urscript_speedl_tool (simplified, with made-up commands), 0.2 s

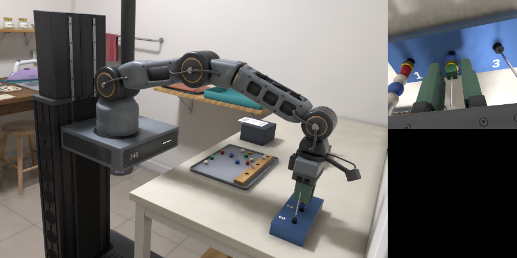R 309 395 729, -1 100 0, -55 0 -83, 24. Base. Camera 477, 3 32 95, 100 -8 0

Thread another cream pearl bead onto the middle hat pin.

speedl(in_tool([0.000, 0.000, -0.033, 0.00, 0.00, 0.00]), a=5)
rq_move(191)
set_base([0.000, 0.000, 0.00])
